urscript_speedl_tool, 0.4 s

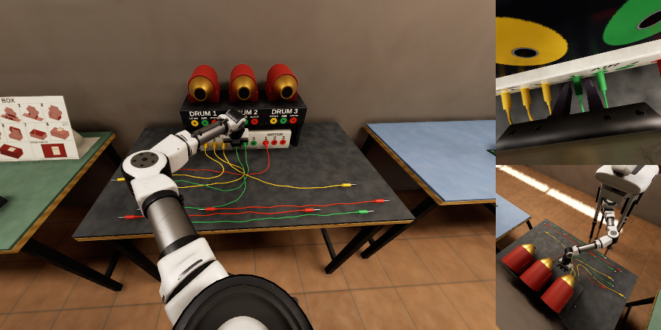R -56 529 696, -3 88 48, 100 0 6, 27. Base. Head -4 44. Camera 1381, 0 69 72, 100 0 0

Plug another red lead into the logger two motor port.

speedl(in_tool([-0.068, -0.012, -0.125, 0.22, 0.00, -0.40]), a=5)
rq_move(193)
set_base([0.000, 0.000, 0.000])
set_head([0.00, 0.00])
